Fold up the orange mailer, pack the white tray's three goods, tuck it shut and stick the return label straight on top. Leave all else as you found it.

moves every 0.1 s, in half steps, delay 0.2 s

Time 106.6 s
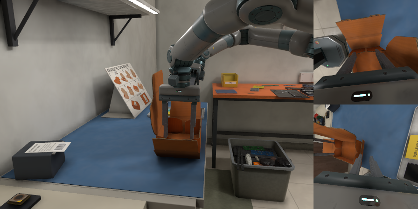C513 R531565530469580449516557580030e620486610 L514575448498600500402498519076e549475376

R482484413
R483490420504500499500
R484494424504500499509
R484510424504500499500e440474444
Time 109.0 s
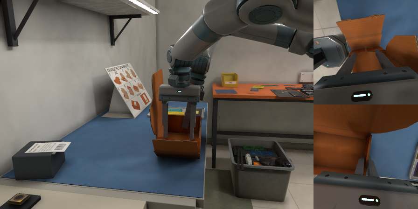C513 R526584503480598508519496598012e577474559 L514575447498600500402498519076e549475376

hold
hold
hold
R499500499504500499500
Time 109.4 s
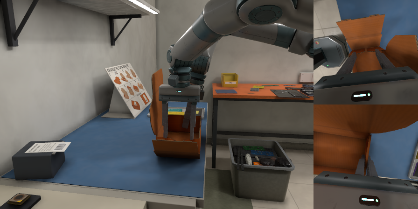C513 R526584503480598508519496598009e578474560 L514575447498600500402498519076e549475376

R499506499
R499522499
R499540499
R499552499
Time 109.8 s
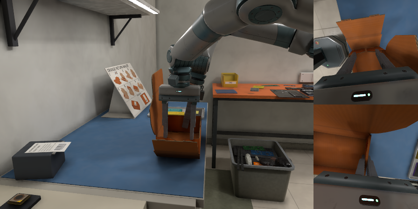C513 R526584503480598508519496598009e578474560 L514575447498600500402498519076e549475376

R500554497
R500554497
R500540497
R500514497
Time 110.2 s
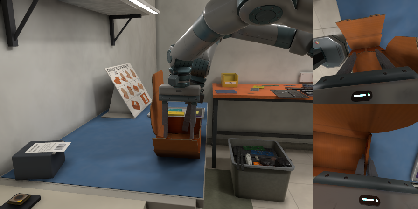C513 R526588504479598506519498598010e577477560 L514575448498600500402498519076e548475377

R501494499507500496517
R502484496503500497500
R500468497499500499500
R500432500e519456515
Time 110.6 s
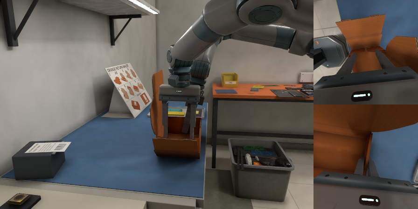C513 R526589503480598506519498598026e577479561 L514575448498600500402498519076e549475377

R500406506494500500500e528442521
R501398510
R504418519
R505454523
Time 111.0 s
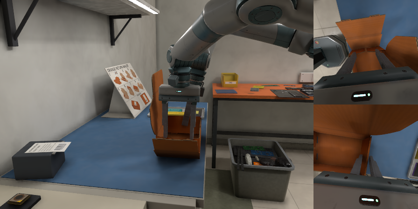C513 R526578503479598504519500598027e579473562 L514575448498600501402498519076e549475376

R502490520
R501522513
R500540506
R499544499
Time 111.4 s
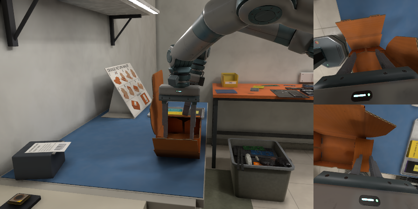C513 R527571507480598504519500598027e583467566 L514575448498600500402498519076e549475376

R499540496
hold
R499540499
hold
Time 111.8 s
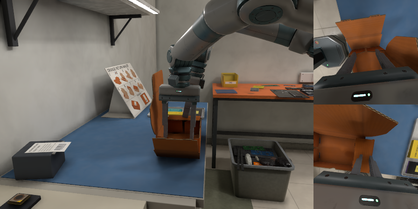C513 R527573507479598503519501598026e583469567 L514575448498600500402498519076e549475377

hold
R500496500
R500456503500500500508e515468502
R500434506491500503500
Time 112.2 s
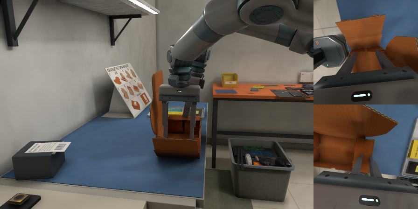C513 R527573507479598503519501598026e583470567 L514575448498600500402498519076e548476377

R501424510479500506515
R504450516466500507500
R504478519457500507510
R502496520453500508500
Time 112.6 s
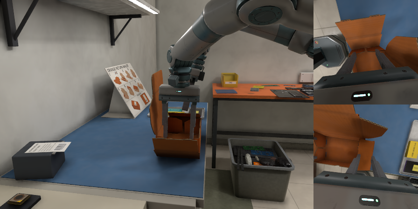C513 R527564508478597497519508598043e587465571 L514575448498600501402497519076e549475376

R502502520452500510510
R504502519452500510500
R504502519454500510509e569572586
R502502520456502508500
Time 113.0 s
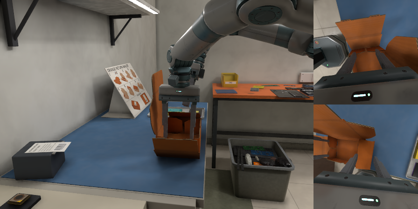C513 R528563511474592471518534592063e597473589 L514575448498600500402498519076e549475376

R502500517461502509500
R499500514470502506500
R500500508480500505500
hold
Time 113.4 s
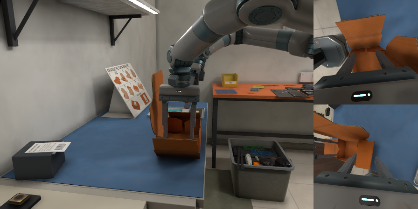C513 R528563514469581450516556581072e608485602 L514575448498600500402498519076e549475376

hold
hold
hold
R495522486
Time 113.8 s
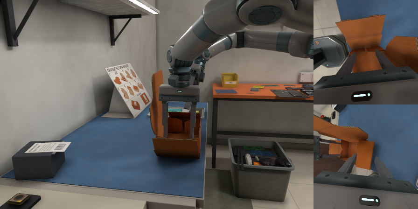C513 R528563515468577445515561577072e612490606 L514575448498600500402498519076e549475376

R492544477500500500503
R492564474496498501500
R491566476493500501500e479540489
R490552460499500501500e464516476
R487534439507500499497e441482451
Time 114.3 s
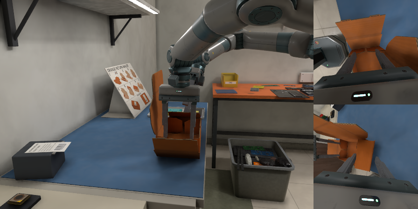C513 R528568513468577444515562577075e610493604 L514575448498600500402498519076e549475376

R486514426520500495500e422452428
R486504429529500493500
R488502449533500494500
R493510471531500495500
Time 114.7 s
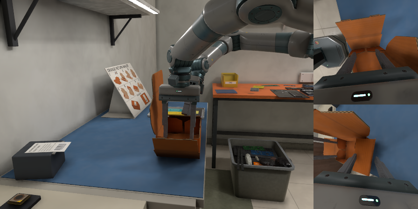C513 R526575505469578446515560578072e602493598 L514575448498600500402498519076e549475376

R495518486528500495500
R497524491527500494495
R499536496531500493500
R500546500536500491487
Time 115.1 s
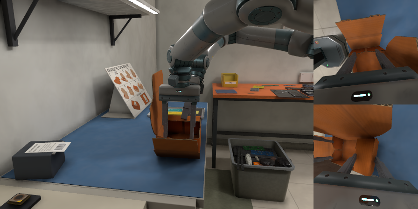C513 R525576498471587461517545588072e592484586 L514575448498600500402498519076e549475376

R501548510540500493500
R501544510540500493490
R501532518540500493490
R501520518537500493490e466476428
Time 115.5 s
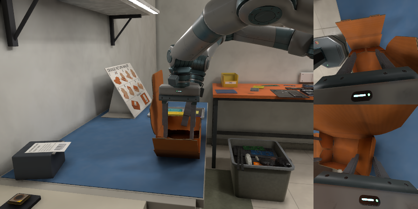C513 R525582499475594479518526595054e584480575 L514575448498600500402498519076e549475376

R503506524534500493471
R505498523530500494465e480486453
R502492511519500496500e488496473
R501488504
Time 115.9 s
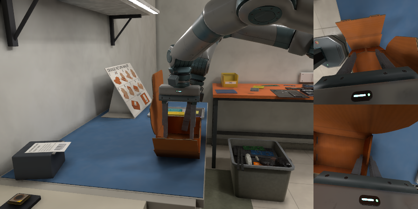C513 R526586503479598500519504598017e579476563 L514575448498600500402498519076e549475376

R501490504
R500492503504500499500
hold
R500496503
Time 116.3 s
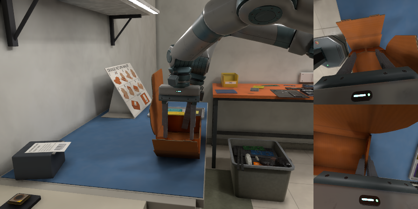C513 R526585504480598507519497598009e578475560 L514575447498600500402498519076e549475376

hold
hold
hold
R501508504498500510500 L503486500502502496500
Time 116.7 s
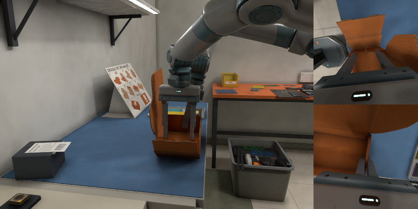C513 R526584503480598508519495598008e577474559 L514575447498600500402498519076e549475376

R501516504498500521500e506518524 L503448503503506497494
R501516504499498531500e508516526 L501434510506518500500
R505508506503500535500 L504436519511530506490
R507506502 L505462523514540509500
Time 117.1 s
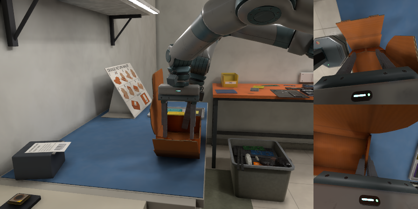C513 R525585504477597506519498598008e578475562 L514573447499600501402499520073e549474375

R504510502501498516500 L501482524515544510493
R504514502 L496494528517546512500
L498496530517546512494
L500496530518546511500
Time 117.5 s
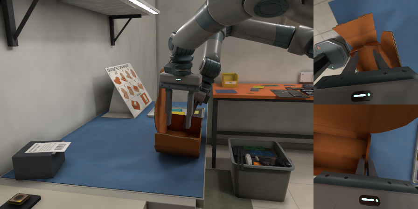C513 R525585504463593507519500598009e579475564 L514565450495600508408493538056e551472371

L502492528518546511493e501520480
L500492527517544512500
L502494528517544512493
L502494528517546512500
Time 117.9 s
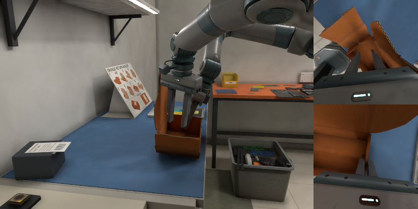C513 R525585504463593507519500598008e579475564 L513564455493598519422483560043e551476367

L502494528515546510493
L500492527517546512500
L503494527517546512494
L503494527518546511500
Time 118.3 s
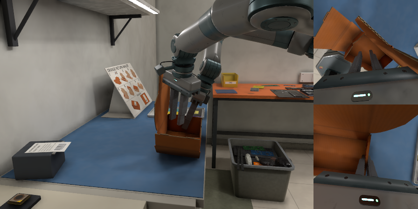C513 R525585504463593507519500598008e579475564 L513563459493595530441472576029e552479363

L503494527517546509493
L503492527517546512500
L505494528517546512493
L506494527517544512500
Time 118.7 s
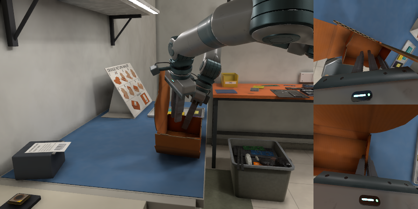C513 R525585504463593507519500598008e579475564 L513562464496591540465461585016e551485361

L506494527517544512497e493536507
L506492527517546512500
L506494533517544512495
L513502561514538509500
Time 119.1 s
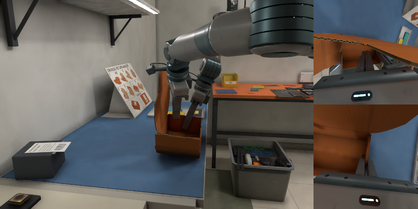C513 R525585504463593507519500598008e579475564 L514562468502587549491452587002e551491360

L518510593511528506500
L525518621e468520601
R507512502500500503500 L526520634
L528522638
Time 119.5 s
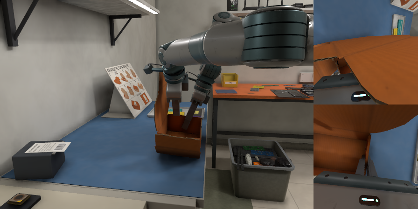C513 R525585504463593507519500598008e579475564 L515562477509583555513445582000e548497365

L526524631
L519536594
L512544551
R506512500 L505546517
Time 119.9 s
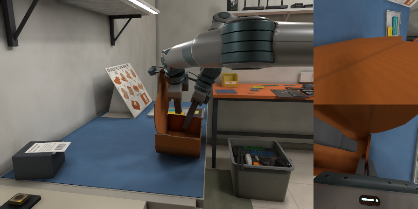C513 R525585504462592507519500598008e579475564 L519566499511583555516444581000e544499383

L503538503501500501500
L501534499e498518510
L504530499
hold
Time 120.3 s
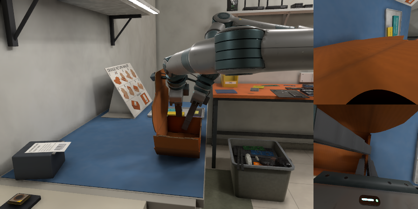C513 R525586504463593507519500598009e579476564 L520572505510582556516443581000e543503389

L504526499
L504514499
L503498494
L499472476
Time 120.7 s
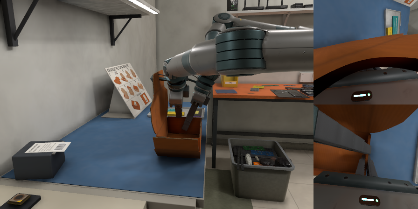C513 R525586504463593507519500598008e579476564 L520572505510582557516442580000e543503389

L495446450
L487438419
L485450393
L482468378e519492406
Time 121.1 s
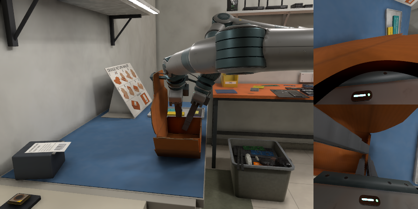C513 R525586504463592507519500598008e579476564 L519570503510582556516443581000e543501386

L479474375497500500510e523490407
L483478373490500504508e527478412
L490482381484498507500e527470426
L497486415
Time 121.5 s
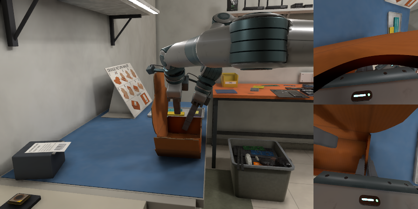C513 R526586504462592508519500598008e579476564 L516562484510583555516444581000e547497370

L499492455490500504500
L502498485
hold
hold
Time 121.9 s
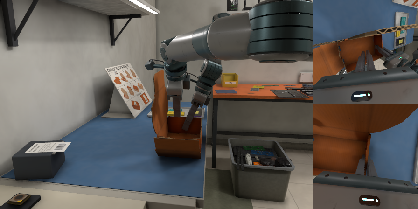C513 R526586504462592508519500598008e579476564 L515560468507586550517450585006e551493360

hold
hold
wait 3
L504498502
hold
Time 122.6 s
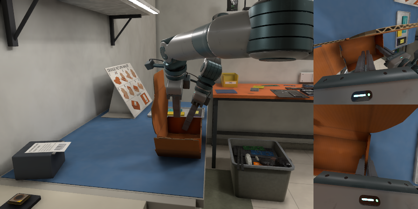C513 R526586504462592508519500598008e579476564 L515560468507587549517451585006e551493360

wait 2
L504494475488498508510
R503502500499500499500 L509490448475496515520
R503502500496500490500 L510486425465494519500
R503502500495500480518 L511486421463494518500
R501504501495500472500 L508490444473496515500
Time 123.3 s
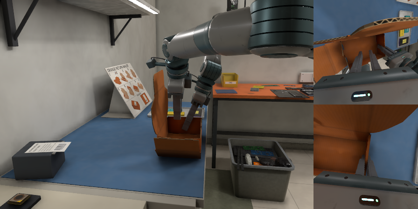C513 R526586504463592507519500598008e579476564 L515560465504590544518456588026e551490359

R500496500495500469500 L504494469483498508500
R500456500497500479500
R503416500495500488500e517456506
R504398507497500497497
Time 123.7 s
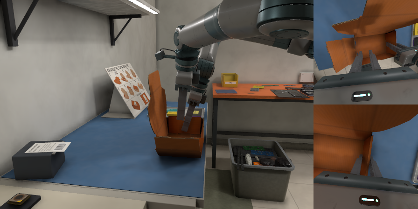C513 R526587504475597506519499598027e579477563 L517558454495596529518473594026e553482357

R508408514499500499509
R508446520
R506482521
R504516516
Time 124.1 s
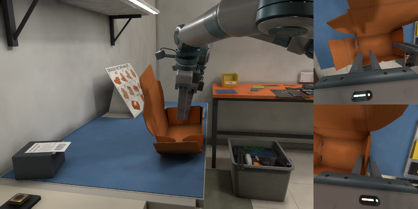C513 R526573505479598504519500598026e582468565 L517558454494596527519474595026e553482358

R503534509
R501540501
R503536497
R502524496
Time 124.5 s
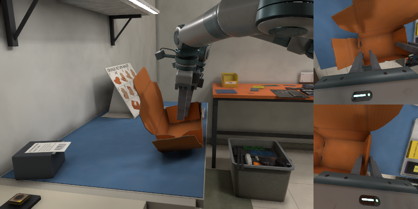C513 R526573508480598504519500598026e583469568 L517558454494596527518474595026e553482358

hold
hold
hold
hold
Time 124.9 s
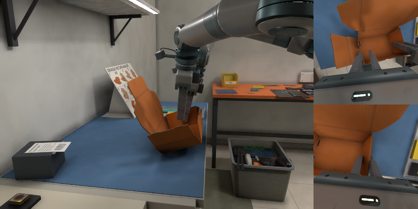C513 R526578507480598504519500598026e582472567 L517558454494596527519474595026e553482358

hold
hold
R506498503
R506496503
R506496503
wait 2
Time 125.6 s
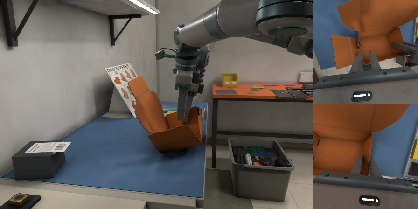C513 R526578507480598504519500598026e582472567 L517558454494596527518474595026e553482358

R503498500500500500490
R503498500500500500490
R503498500500500500477
hold
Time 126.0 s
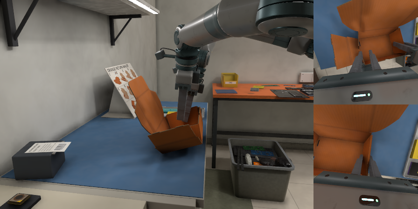C513 R527578508480598504519500598018e582472567 L517558454494596527519474595026e553482358

hold
R501500501500500503500
R503502500501500507500 L503498503500500500491
R503508500502500517500 L502500517504500496500
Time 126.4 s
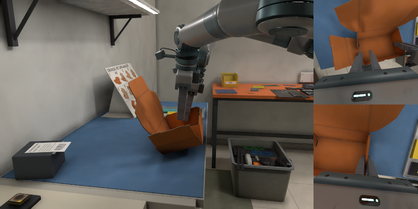C513 R527578508480598504519500598010e582472567 L517558454494596527519474595026e553482358

R503514500505500526500 L500504538509502492493e486514526
R501518501506500533500e497518506 L499508555513504488500
R500520500507500534500e492526500 L499508564515504486491
R500522500506500533500e491536505 L498508565515504486500
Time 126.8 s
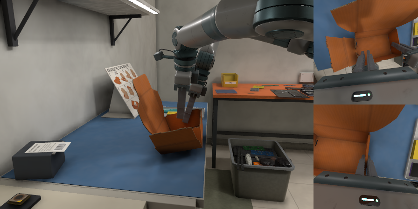C513 R527580508470595506519500598009e582471567 L517559457497595530518471594009e553483359

R500520500505500528500e490544504 L499506561515502489500
R499516499503500521500e493544510 L498504548512502492500
Re497542514 L500502533507502493500
R500506500 L501500518
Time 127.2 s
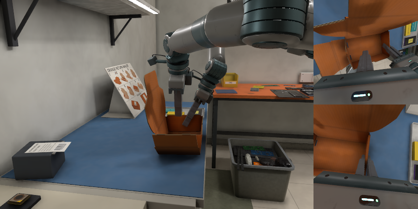C513 R526583508454588509519500598008e581476568 L516560468505592538518462591000e549487365

hold
hold
hold
R503504500500500500504 L507502540503500500500
